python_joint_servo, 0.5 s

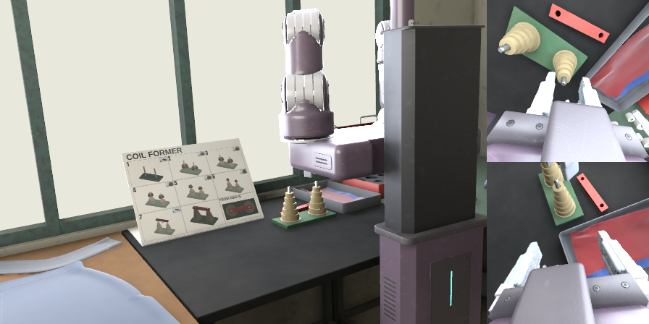R joints 26 51 4 128 -106 -42 -4, 338 -165 148, 6 68 -73, 99 -11 -2, 93. L joints -34 20 47 87 0 25 62, 364 -17 152, 1 0 -100, 46 -89 1, 40. Torso joints 781. Base. Camera -832 747 460, 90 -39 -18, -41 -91 -7
right.servo_j([0.447, 0.894, 0.073, 2.239, -1.857, -0.726, -0.063])
right.gripper.move(0.093)
left.servo_j([-0.598, 0.344, 0.822, 1.524, -0.007, 0.439, 1.087])
left.gripper.move(0.040)
torso.move(0.781)
base.move(0.000, 0.000, 0.000)

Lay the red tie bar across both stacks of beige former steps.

left.servo_j([-0.553, 0.391, 0.787, 1.468, -0.009, 0.489, 1.400])
